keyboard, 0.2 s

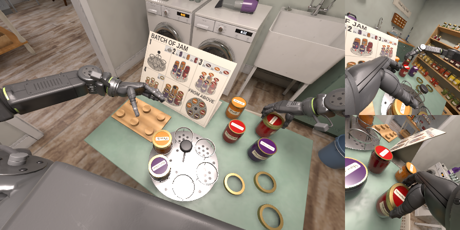R 401 493 315, 0 100 -1, -74 1 68, 66, tips 11 -2 105, 19 75 106, 3 77 106, -11 73 102, -23 74 92. L -72 366 292, 62 35 -71, -76 0 -65, 81, tips 13 11 103, 18 -85 105, 3 -89 106, -11 -90 103, -23 -85 87. Base. Camera 598, 0 82 57, 100 0 0

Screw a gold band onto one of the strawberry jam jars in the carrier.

R> f5 e8 x15
